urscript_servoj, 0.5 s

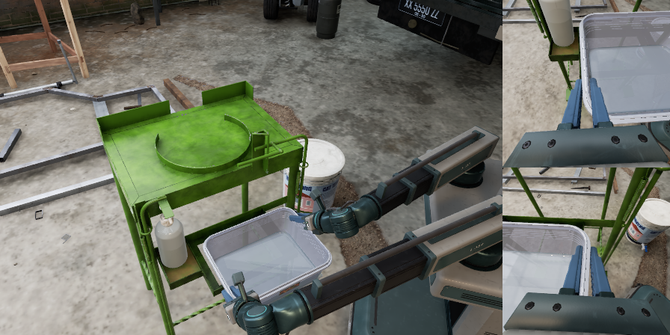R joints -51 76 105 -52 -91 -83, 561 158 818, 60 -52 -62, -70 -71 -8, 13. L joints 41 119 153 52 -90 95, 678 474 817, 51 -60 -62, -71 -70 8, 13. Torso joints 476. Camera 464 1011 1728, 21 -74 -64, -96 -28 0
servoj([-0.8846, 0.076, 0.105, -0.9074, -1.5914, -1.4512]) # right
rq_move(215) # right
servoj([0.7220, 0.119, 0.153, 0.9062, -1.5782, 1.6650]) # left
rq_move(215) # left
set_torso([0.476])

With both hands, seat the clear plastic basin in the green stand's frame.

servoj([-0.8439, 0.076, 0.105, -0.9046, -1.5687, -1.4950]) # right
rq_move(255) # right
servoj([0.6892, 0.120, 0.154, 0.9090, -1.5415, 1.6764]) # left
rq_move(255) # left
